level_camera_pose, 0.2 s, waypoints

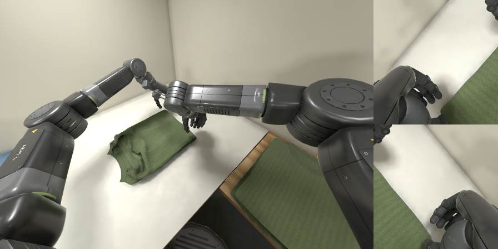R 2 400 370, -6 99 -9, 53 10 84, 26, tips 15 26 124, 21 67 125, 4 67 125, -13 68 121, -28 70 109. L -133 399 530, -9 99 -4, -90 -10 -43, 26, tips 15 -26 124, 21 -67 126, 4 -67 125, -13 -68 122, -28 -70 109. Base. Head 14 37. Camera 471, -3 72 69, 100 4 0
R500600342494599491553510584026t500500500i500500500m500500500r500500500l500500500 L467600382491599496410490457026t500500500i500500500m500500500r500500500l500500500 B500500500 E500500

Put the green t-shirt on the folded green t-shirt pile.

R500602342494599491554511584028t500499500i500501500m500501500l500501500 L467601382491599496410490457028t500501501i500499500m500499500r500499500l500499500
